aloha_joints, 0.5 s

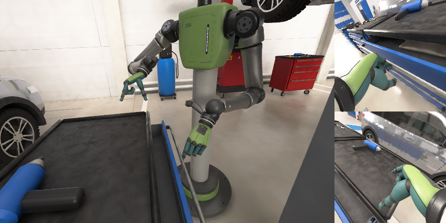R joints 31 44 -58 132 4 -82 93, 472 -115 935, 28 30 -91, 93 -32 18, 72, tips 15 -13 123, 15 106 124, 7 44 74, -10 41 66, -21 39 60. L joints -12 12 -10 111 -2 -47 42, 468 184 760, 25 -28 -92, -94 -31 -16, 19, tips 15 -23 124, 15 -70 126, 6 -43 74, -10 -40 66, -22 -39 59. Camera 877 465 1163, -68 -62 -40, -66 75 -4
[-0.215, 0.214, -0.179, 1.935, -0.033, -0.825, 0.729, 0.20, 0.015, -0.023, 0.124, 0.015, -0.070, 0.126, 0.006, -0.043, 0.074, -0.010, -0.040, 0.066, -0.022, -0.039, 0.059, 0.548, 0.765, -1.013, 2.300, 0.066, -1.427, 1.624, 0.75, 0.015, -0.013, 0.123, 0.015, 0.106, 0.124, 0.007, 0.044, 0.074, -0.010, 0.041, 0.066, -0.021, 0.039, 0.060]

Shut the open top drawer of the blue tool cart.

[-0.029, 0.216, -0.335, 1.798, -0.123, -0.871, 0.886, 0.20, 0.015, -0.023, 0.124, 0.016, -0.071, 0.126, 0.006, -0.044, 0.074, -0.010, -0.040, 0.066, -0.022, -0.039, 0.059, 0.548, 0.765, -1.012, 2.300, 0.067, -1.425, 1.625, 0.76, 0.015, -0.013, 0.123, 0.015, 0.107, 0.124, 0.007, 0.044, 0.074, -0.010, 0.041, 0.066, -0.021, 0.039, 0.060]
